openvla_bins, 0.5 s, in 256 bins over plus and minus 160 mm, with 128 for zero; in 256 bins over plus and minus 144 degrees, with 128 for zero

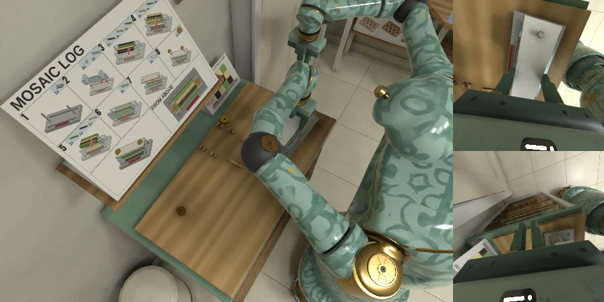R 264 -302 1098, 8 48 87, 79 51 -35, 12. L 217 -97 1040, 7 48 87, 79 51 -34, 53. Base. Camera 972, -7 -49 -87

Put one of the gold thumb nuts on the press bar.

128 128 128 128 128 128 95 127 126 124 128 128 128 158 128 128 128
